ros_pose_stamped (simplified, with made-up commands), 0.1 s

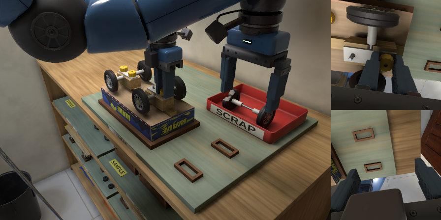R 564 -346 1016, 0 0 -100, 4 -100 0, 94. L 526 -115 945, 0 0 -100, 0 -100 0, 25. Base. Camera 190 -614 1248, 48 71 -52, 82 -57 -3
right_pose: {position: {x: 0.5637, y: -0.3461, z: 1.0164}, orientation: {x: 1.000, y: 0.019, z: 0.000, w: 0.001}}
right_gripper: {position: 0.0940}
left_pose: {position: {x: 0.5256, y: -0.1147, z: 0.9447}, orientation: {x: 1.000, y: 0.002, z: 0.000, w: 0.001}}
left_gripper: {position: 0.0246}
base: {forward: 0.0000, left: 0.0000, turn_left: 0.000}

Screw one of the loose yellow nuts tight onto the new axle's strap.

right_pose: {position: {x: 0.5639, y: -0.3462, z: 1.0162}, orientation: {x: 1.000, y: 0.019, z: 0.000, w: 0.001}}
left_pose: {position: {x: 0.5257, y: -0.1147, z: 0.9446}, orientation: {x: 0.984, y: -0.178, z: 0.002, w: 0.002}}
left_gripper: {position: 0.0396}
base: {forward: -0.0001, left: 0.0001, turn_left: 0.000}
